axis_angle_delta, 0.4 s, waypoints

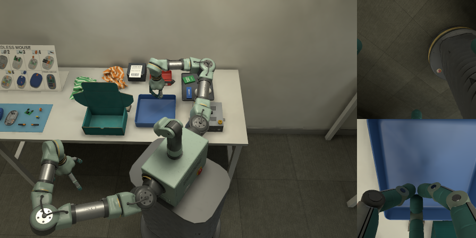R 406 -377 131, 0 0 -100, -5 100 0, 4, tips 0 -10 147, 9 5 147, -9 5 147. L 428 291 173, 0 0 -100, 25 -97 0, 142, tips 0 82 147, 71 -41 147, -71 -41 147. Base. Camera -340 499 1413, 34 -50 -80, -83 -56 -1

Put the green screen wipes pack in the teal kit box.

right position: -1.0 -13.7 0.0; rotation: 0.01 0.00 1.00 27.7; gripper: 2.0; thumb: 0.0 -0.7 0.0; index: 0.7 0.4 0.0; middle: -0.7 0.4 0.0
left position: 0.0 -0.1 0.0; rotation: 0.95 -0.31 -0.02 0.1
base: 0.0 0.0 0.0
